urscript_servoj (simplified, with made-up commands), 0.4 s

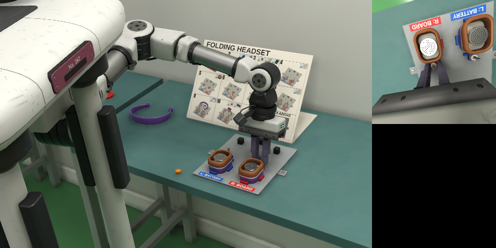R joints 4 100 100 104 73 79 -85, 493 -393 768, -16 6 -98, 32 95 0, 18. Torso joints 525. Base. Camera -642 -601 1546, 82 29 -49, 27 -96 -10
servoj([0.0638, 1.7389, 1.7491, 1.8132, 1.2688, 1.3731, -1.4824])
rq_move(214)
set_torso([0.525])
set_base([0.000, 0.000, 0.0000])

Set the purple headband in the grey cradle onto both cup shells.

servoj([0.0543, 1.7441, 1.7150, 1.8175, 1.2583, 1.4039, -1.4862])
rq_move(189)
set_torso([0.528])
